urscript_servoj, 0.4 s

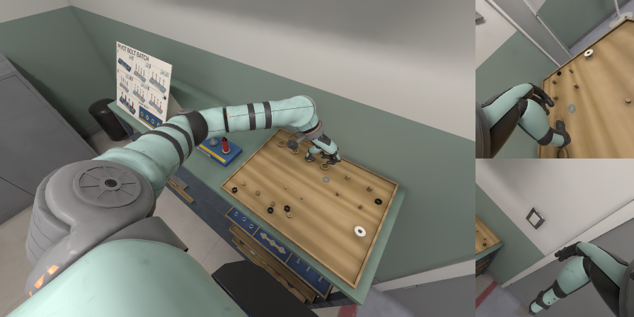R joints 104 99 -51 106 140 -117 75, 406 -352 507, 0 0 -100, 100 0 0, 81, tips 13 -10 103, 18 89 104, 3 90 105. L joints 56 44 -50 85 100 -68 -9, 538 116 82, 1 0 -100, -38 92 0, 20, tips 14 -17 90, 14 -62 92, 5 -37 63. Torso joints 279. Base. Head 40 47. Camera 99 51 582, 45 44 -77, 64 -76 -6
servoj([1.8078, 1.7301, -0.8904, 1.8427, 2.4390, -2.0447, 1.3052]) # right
rq_move(0) # right
set_thumb([0.013, -0.010, 0.103]) # right
set_index([0.018, 0.089, 0.104]) # right
set_middle([0.003, 0.090, 0.105]) # right
servoj([0.9798, 0.7733, -0.8744, 1.4833, 1.7486, -1.1798, -0.1654]) # left
rq_move(192) # left
set_thumb([0.014, -0.017, 0.090]) # left
set_index([0.014, -0.062, 0.092]) # left
set_middle([0.005, -0.037, 0.063]) # left
set_torso([0.279])
set_base([0.000, 0.000, 0.0000])
set_head([0.7015, 0.8192])

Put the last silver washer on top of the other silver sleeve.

servoj([1.8085, 1.7311, -0.8899, 1.8439, 2.4406, -2.0447, 1.3062]) # right
servoj([0.9917, 0.6285, -0.9101, 1.3393, 1.6781, -1.1293, -0.2083]) # left
set_thumb([0.013, -0.016, 0.090]) # left
set_index([0.013, -0.062, 0.092]) # left
set_middle([0.005, -0.036, 0.062]) # left
